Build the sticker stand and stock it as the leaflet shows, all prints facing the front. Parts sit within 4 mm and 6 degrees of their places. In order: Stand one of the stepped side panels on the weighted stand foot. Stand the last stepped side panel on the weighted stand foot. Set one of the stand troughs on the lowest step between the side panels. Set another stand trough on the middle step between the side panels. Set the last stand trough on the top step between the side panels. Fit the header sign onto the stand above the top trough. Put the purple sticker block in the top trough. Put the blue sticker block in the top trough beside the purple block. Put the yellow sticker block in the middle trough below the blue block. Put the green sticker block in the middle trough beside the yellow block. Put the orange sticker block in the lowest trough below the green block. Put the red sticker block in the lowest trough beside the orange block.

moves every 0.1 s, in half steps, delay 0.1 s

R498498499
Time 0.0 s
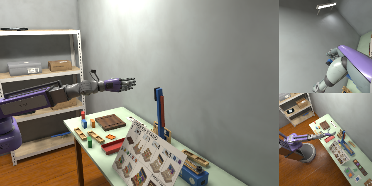C518 R481576552565501576576486436093t515490622i521603619m504605623r487605619l472601598e404589532

R501504503496498500500t500504500i500497501m500496500r500496500l500498501
R508514507486496501500t500507500i500494502m500493500r500493500l500495503
R515526513472494500500t500510500i500491503m500490500r500490500l500493504
R521538519459490499500t500511500i500490503m500489500r500490500l500494503
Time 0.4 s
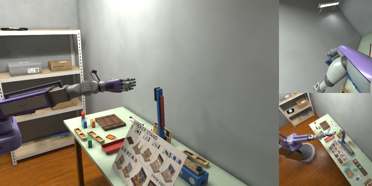C518 R482578553563507577577482439089t515495622i521599620m504600623r488600620l472598600e405589531

R524548526450488499500t500511500i500489502m500489500r500489500l501493503
R528552528447486500500t500511500i500489501m500489500r500489500l501492503
R530552529446486501500t500510500i500489501m500489500r500489500l501491503
R530552529446486501500t500507500i500490500m500489500r500489500l500490503
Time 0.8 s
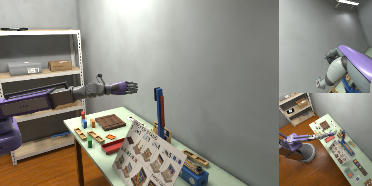C518 R488590558556534575581462456063t515508622i521586623m504586623r488586620l472589604e411591531

R527552529444486500500t500506500i500489500m500489500r500489500l500491502
R527552529444486500500t500505500i500490500m500488500r500489500l500491502
R527552529446486501500t500506500i500490500m500489500l500491501
R528554532446486501500t500507500i500495500m500495500r500494500l500491501
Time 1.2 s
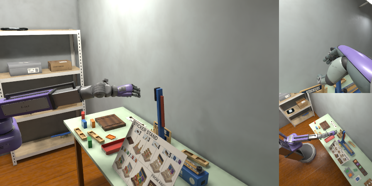C518 R494604565548565558585449487039t515517622i521571623m504570623r488572620l472576607e423592536

R528554532444486500500t500508500i500496500m500497500r500496500l500493500
R528554532446486501500t500508500i500498500
R528554532445486503500t500504500
R528554532445486503500i500498500m500499500
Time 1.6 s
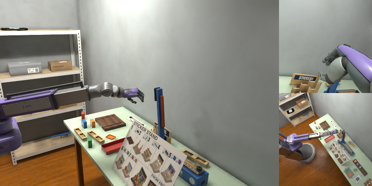C518 R500615570544582536585449513028t515525622i521568623m504568623r488568620l472569607e429593542

R529556533447486504500t500506498i500496499m500498499
R529558533446486506500t500502500i500500499m500499500
R530558531447486508500i500501500
R530558531447486511500m500501500
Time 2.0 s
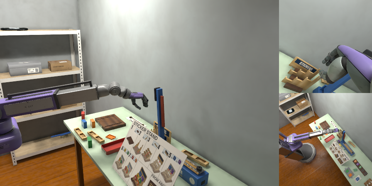C518 R506628576538592505584463540022t515529622i521565622m504566623r488568620l472569607e439595554

R533560531448486514500
R535562532447484516500
R534566529451486518500
R535570523455488518500
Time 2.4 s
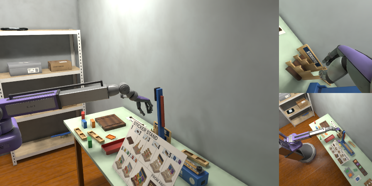C518 R513642582530592473581491558024t515528622i521567623m504567623r488568620l472569607e452599569

R531564511466490515500
R520550498481494510500
R508530493
hold
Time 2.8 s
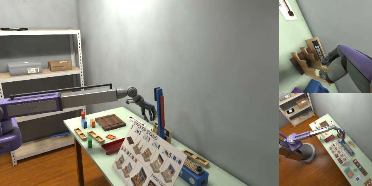C518 R519654583523586455577512563024t515528622i521567623m504567623r488568620l472569607e463607579

R499500497
hold
hold
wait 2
R498494499
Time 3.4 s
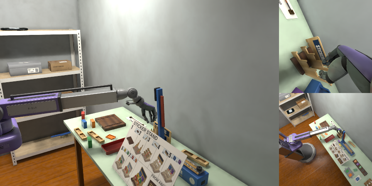C518 R519655583523586455577511563024t515528622i521567623m504567623r488568620l472569607e464608579

hold
R497496498
hold
R498498499
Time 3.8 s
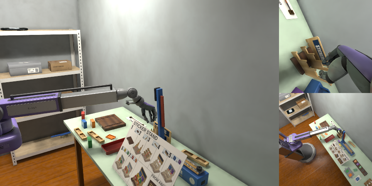C518 R519655583523586455577511563024t515528622i521567623m504567623r488568620l472569607e464608578

R501502498
R506514490
R511528476499500502500
R517546466
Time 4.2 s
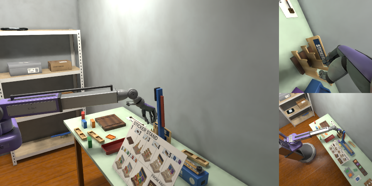C518 R520657581523586455577512563024t515528622i521567623m504567623r488568620l472569607e464609578

R520558461500502500500
R517556463
R512544472t500503500i500498500m500499500r500497500l500497500
R508534479t500506500i500495500m500496501r500494500l500494500
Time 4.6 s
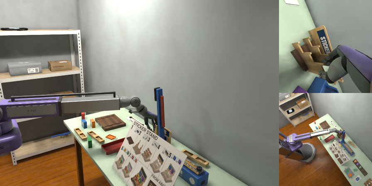C518 R524669574522586455578512562024t515528622i521567623m504567623r488568620l472569607e468619572

R506522485m500496500r500494500l500494500
R502512492t500506500i500495499m500495500r500494500
Rt500505500i500495499m500494500r500494500l500497500
Rt500505500m500495500r500494500l500497500
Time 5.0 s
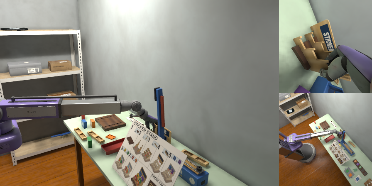C518 R525674572522586455578512562012t515534622i521561622m504562623r488561620l472563607e470624569

Rt500505500i500499500m500495500r500494500
Rt500505500m500494500r500494500l500498500
Rt500505500l500498500
Rt500500499i500496499l500498500
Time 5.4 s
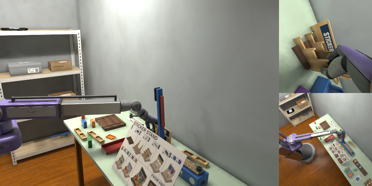C518 R525674572522586455578512562004t515539623i521560622m504556623r488553620l472560607e470624569

Ri500495499m500500499l500498500
Rr500499499l500498500
Rt500509497i499500500m500497499r500498499l500495500
Rt501517494i499497499m500495498r500498499
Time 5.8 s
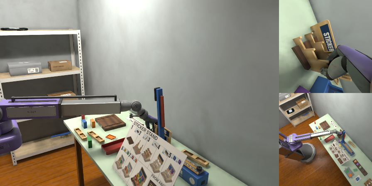C518 R525674572522586455578512562003t515537622i521557622m504555623r487552619l472556607e470624569

Rt502523491i499493498m500493498
R498494499i500491497m501493497r501497499
R498482499t502520491r501496498
R497466501m501492496
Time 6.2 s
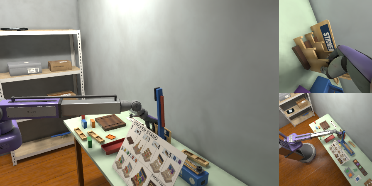C518 R525672572522586455577512562001t515541622i521558622m504555623r488552620l472553607e470623569

R496448502500498500500
R489438507500496500500
R469440526497490501500
R447452543496482502500i499490497r500499500
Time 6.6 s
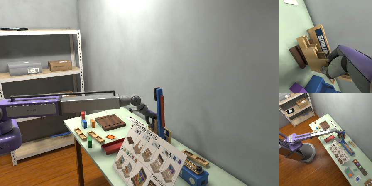C518 R524663573523586455576512564001t516541622i521558622m504554623r488550619l472553607e469616570

R433466560494474503500
R427478571494470503500
R427486575493468505500
R430490577493468505500t500518492i500489497r500498499
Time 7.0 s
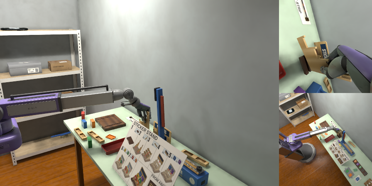C518 R508656589531584457560518578001t516541622i521559622m504554623r488550619l472553607e454608580

R434494578494468506500
R435494580494468506500
R440496581494468506500
R440496581494468506500
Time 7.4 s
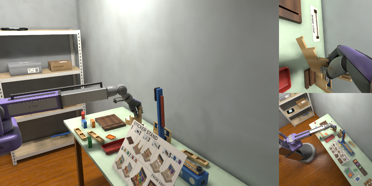C518 R496655604537584460542524588001t516540622i521558622m504554623r487550619l472553607e447607588

R440496581494470506500
R438498580493470508500
R438498580493468508500
R438498580494468506500
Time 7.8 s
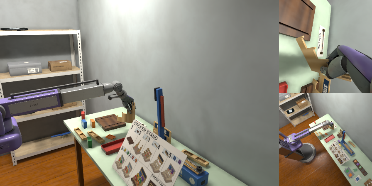C518 R484655621542583464520530593001t516540622i521558622m504554623r487550619l472553607e438605600

R438500580494468506500
R438500580494468506500
R438500580494468506500
R439502578494468506500
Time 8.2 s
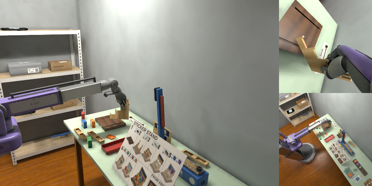C518 R469656641547583472493536593001t516540622i521558622m504554623r487550619l472553607e429604617

R441502579494468506500
R440504581494468506500
R440504581493468505500
R438506580492468507500t499519492i499491497m500492496
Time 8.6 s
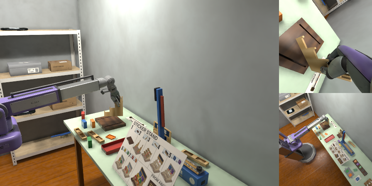C518 R458657656550584478473539588001t516540622i521558622m504554623r487550619l472553607e424604627

R440508576493468508500
R442512577494468506500
R445518572494470506500
R450526563494474506500
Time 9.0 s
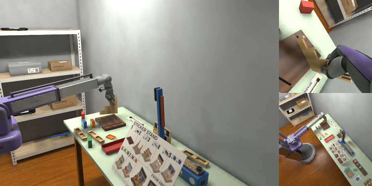C518 R445660674551585485452542577000t515540622i520558622m503554623r487550619l472553607e418605643

R467532541498482503500
R484530521499490502500
R494516506
R497504501
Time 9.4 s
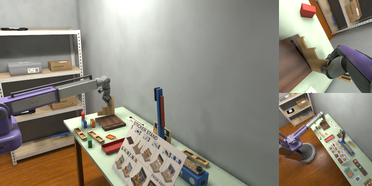C518 R439666682551586489442543569000t515540622i520558622m503554623r487550619l472553607e415611653

R499498497502500501500
hold
hold
Rt499518492m501492496r501500500
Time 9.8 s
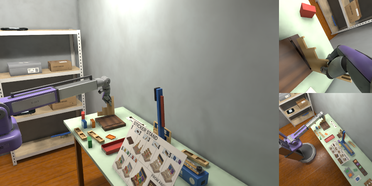C518 R439667682550586489442543569000t515540622i520558622m503554623r487550619l472553607e415611653

hold
R500498496
hold
hold
hold
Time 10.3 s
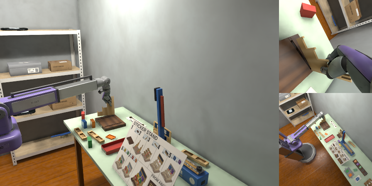C518 R439667682550586489442543569000t515540622i520558622m503554623r488551619l472553607e415611653

R499498495495496501500
R497500494487490506500
R497500494487490506500
R499502495493494505500
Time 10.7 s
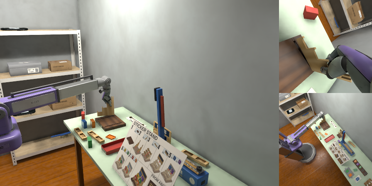C518 R439667681549586487438545564000t515540622i520558622m503554623r488551619l472553607e416611654

R498504496
R498508499
R498506499505500503500
R501500494512500507500
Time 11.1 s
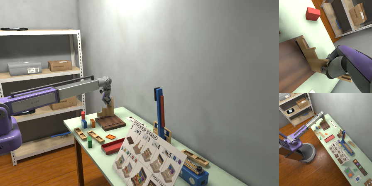C518 R439669681547587486436545563000t515540622i520558622m503554623r488551619l472553607e417612656

R505496487514500508500
R507496483514500508500t498518492m502491496
R508498486516500509500
R508498486516500509500
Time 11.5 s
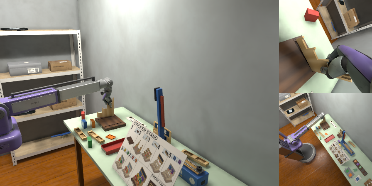C518 R440669680541591496433533567001t515540622i520558622m504554623r488551619l472553607e421614648

R509496484514500508500
R508498486515500506500
R505500487513500505500
R506500485513500505500
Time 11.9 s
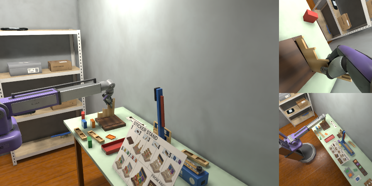C518 R441669678537593505432524570001t515540622i520557622m505554623r488551619l472553607e424615643

R505500487513500505500
R506502485513500505500
R504502486511500502500
R499504490510500494500
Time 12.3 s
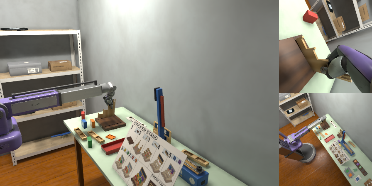C518 R442670675534593513432515571001t515540622i520557622m505554623r488551619l472553607e427617637

R494506494510500487500
R492504493508500486500
R491504492506500490500
R494506494503500495500
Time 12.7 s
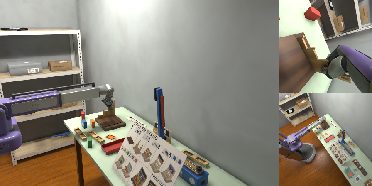C518 R441672674541589519433516572001t515540622i520557622m505554623r488551619l472553607e422620631

R497508498
R497506498
R497502498
hold
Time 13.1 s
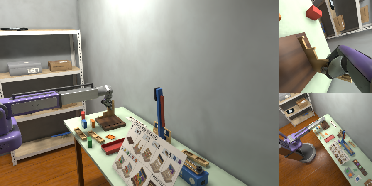C518 R441673674542589520433516572001t515540623i520557622m505554623r488551619l472553607e421621631

hold
R499498497
hold
Ri501491497m500490494r500498499
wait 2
Rt499510496i499495499m500495498r500499500
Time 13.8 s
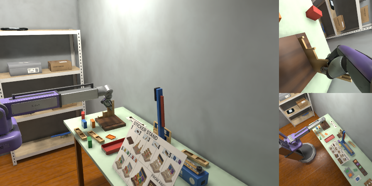C518 R441673674542589519433516572001t515540623i522558622m504553622r488550619l472553607e421622631

R501498498t500501500i499499500m501500500r500501500
Rt500499500i499500500m501501500l500501500
R501500498i500501500r500501500
Rt500500499m500501500r500502500l500502500
Rt500500499i500501500m500501500r500502500l500502500
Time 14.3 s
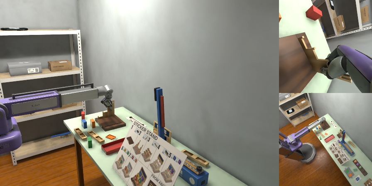C518 R441673674542589519433516572004t515538623i521559622m505555623r488551619l472554607e421622631

Rt500496499i500505501m500505500r500505500l500505501
Rt499494499i500506501m500506500r500507500l500507501
Rt500496500i500504501m499505500r500508500
Ri500501500l501505500
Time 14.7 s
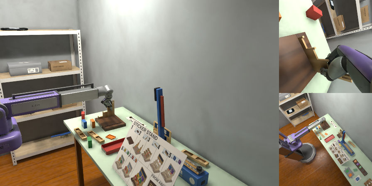C518 R441673674542589519433516572011t515535622i521563623m505559623r488556619l472559608e421622631

Rt500501500i500498500r500503501l500504500
Rt500501500i500497500l499504500
Rl499503500
hold
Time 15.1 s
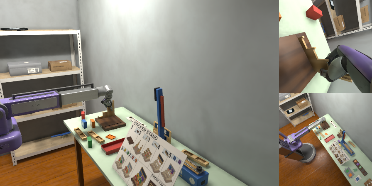C518 R441673674542589519433516572014t515533622i521563623m504561623r488562620l472564608e421622631

hold
R491482495t500497500i500503500m500503500r500504500l500504500
R483464490t500498500i500502500m500502500r500502500l500502500
R472446488501506498500t500495500i500505500m500505500r500505500l500504500
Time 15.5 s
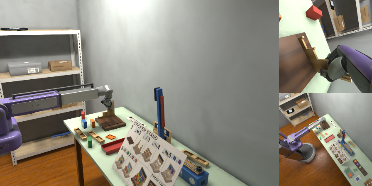C518 R440672674542589519433516572014t515533622i521562623m504562623r488562620l472567608e420621631

R464438486499514497500l500503500
R460450477499524497500
R466466467502532497500
R473480459502536497500
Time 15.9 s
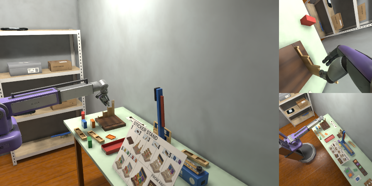C518 R433661670546588514443517580023t515529622i521567623m504567623r488567620l471571608e407611626

R478484455501538498500
R480488454503538499500
R483490453503538499500
R483492453500536500500
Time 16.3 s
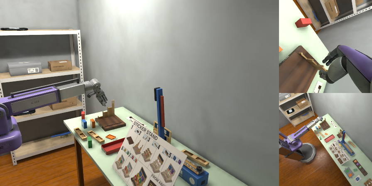C518 R428658661549587502468516593023t515528622i521567623m504567623r488567620l471571608e396609618

R486492457500534500500
R488494465501526498500
R492494474501518498500
R496496486
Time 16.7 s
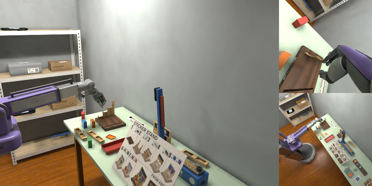C518 R426657653548587493487515598024t515528622i521567623m504567623r488567620l471571608e389609614

hold
R501498498500500500500
hold
R499498497
B501495500
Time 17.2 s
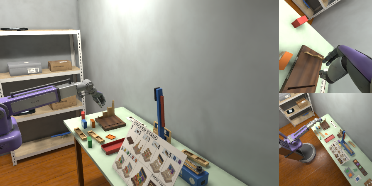C518 R425656652548587491491515598024t515528622i521567623m504567623r488567620l471571608e388608613

B503487500
B505478500
B506469500
B508461500
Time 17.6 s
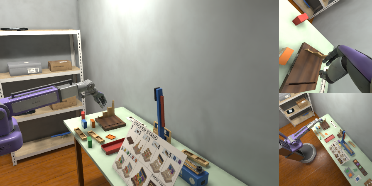C518 R429656648548587491491515598024t515528622i521567623m504567623r488567620l471571608e392608609

B509454500
B511448500
B512443500
B513438500
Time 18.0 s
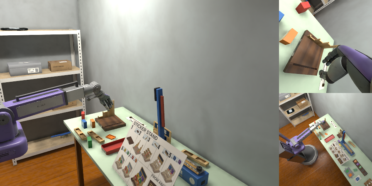C518 R446656632548587491491515598024t515528622i521567623m504567623r488567620l471571608e411608591

B513435500
B514434500
B514433501
B514432501
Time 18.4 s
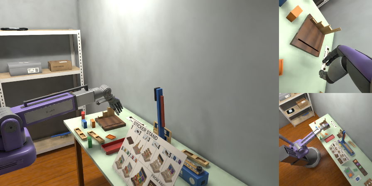C518 R467656612548587491491515598024t515528622i521567623m504567623r488567620l471571608e433608570

B513435500
B513439500
B512444500
B511449500
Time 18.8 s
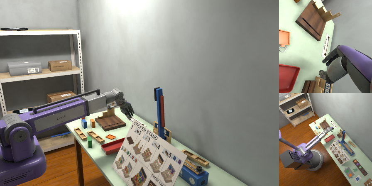C518 R488656592548587491491515598024t515528622i521567623m504567623r488567620l471571608e453608551

B509456500
B507463500
B506471500
B504479500
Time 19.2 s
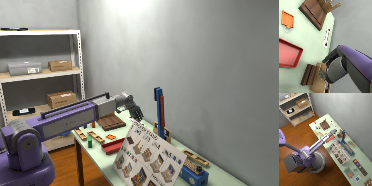C518 R502657579548587491491515598024t515528622i521567623m504567623r488567620l471571608e465609540

B502488500
hold
hold
hold
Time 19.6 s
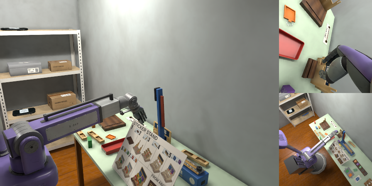C518 R505657576548587491491515598024t515528622i521567623m504567623r488567620l471571608e467609537

hold
hold
R506498501500508500500
R516498505501516498500
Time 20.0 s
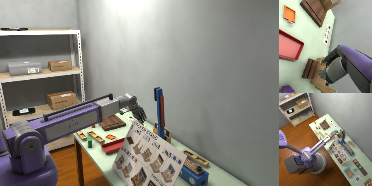C518 R504657576548587491491515598024t515528622i521567623m504567623r488567620l471571608e467608537

R528498512501528498500
R538498515501540498500
R543498518501546498500
R546496520502548497500
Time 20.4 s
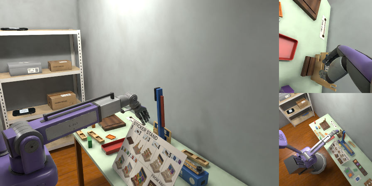C518 R510657578546587482511515598024t515528622i521567623m504567623r488567620l471571608e469609543

R549496519502550497500
R549498519502552497500
R550500517502552497500
R550502517502550497500
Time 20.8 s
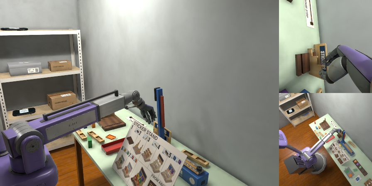C518 R520656582538587467545514588024t515528622i521567623m504567623r488567620l471571608e474609555

R548504514501546498500
R542506511501542498500
R531510502499530497500
R520514493499516497500
